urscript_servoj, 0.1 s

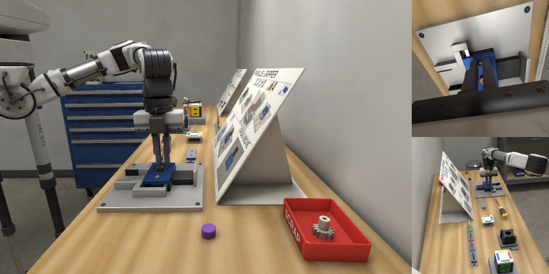R joints -42 112 94 102 70 82 -159, 734 -87 853, 1 -1 -100, 98 19 1, 9. Torso joints 503. Base. Camera 936 -595 1065, -18 94 -28, 98 18 -1
servoj([-0.7363, 1.9473, 1.6386, 1.7806, 1.2172, 1.4230, -2.7694])
rq_move(234)
set_torso([0.503])
set_base([0.000, 0.000, 0.0000])

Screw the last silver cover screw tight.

servoj([-0.7364, 1.9454, 1.6372, 1.7804, 1.2186, 1.4247, -2.7524])
rq_move(255)
